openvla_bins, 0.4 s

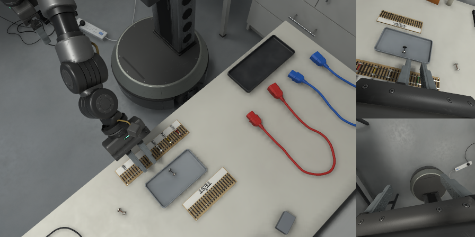R -434 -276 903, 3 38 92, -66 -68 30, 110. L -82 120 790, 51 74 44, -72 64 -25, 22. Camera 822, -3 -38 -92

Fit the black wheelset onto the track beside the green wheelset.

128 128 128 128 128 128 255 169 139 130 128 122 115 51
